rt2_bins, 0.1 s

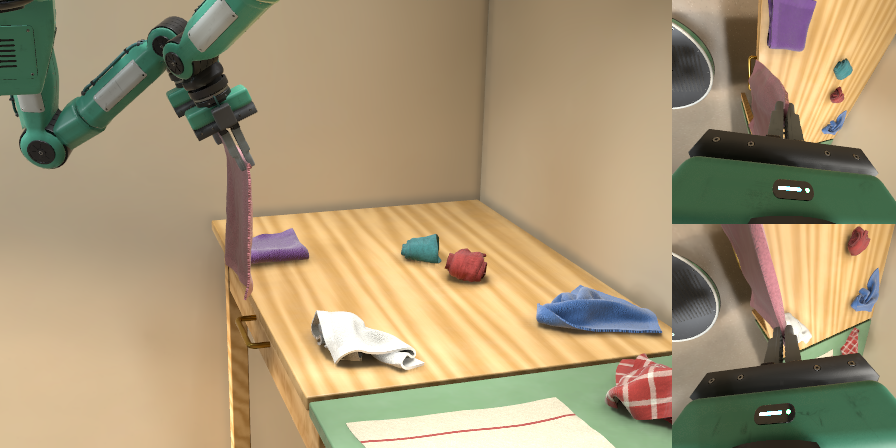R 446 -27 440, 41 -1 -91, 91 0 41, 5. L 438 201 437, 41 -1 -91, 91 1 41, 3. Base. Camera 168 -1676 846, 25 92 -30, 97 -26 0

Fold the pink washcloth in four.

0 128 128 128 128 128 128 244 128 128 128 128 128 128 247 128 128 128
